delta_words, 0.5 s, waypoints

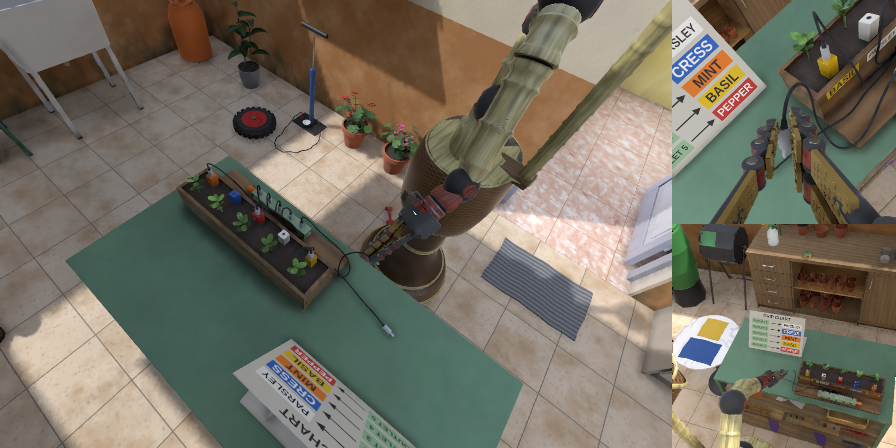R 172 726 377, -67 62 -40, -22 34 91, 12. Base. Camera 920, 8 84 54, 100 -9 0

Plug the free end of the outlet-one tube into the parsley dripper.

R left 87 up 21 away 100 tipaway 3 tipleft 32 close 12 B500500500
